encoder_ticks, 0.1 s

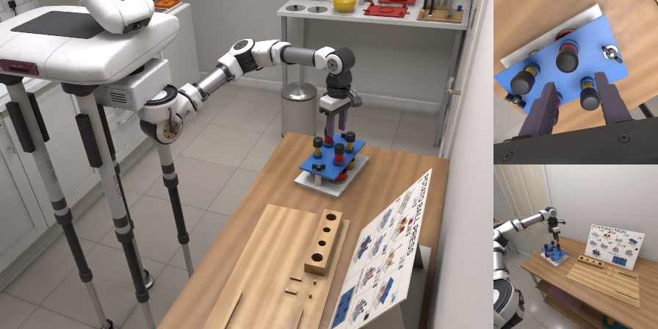R joints -65 109 82 86 71 99 3, 754 174 205, 0 0 -100, -46 -89 0, 43. Torso joints 608. Base. Camera 1005 -1051 967, -34 74 -58, 92 38 -6
1313,3294,2982,3027,2854,3169,2081,43,608,0,0,2048

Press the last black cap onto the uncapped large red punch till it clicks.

1261,3327,2930,3096,2807,3193,2044,60,607,0,0,2048
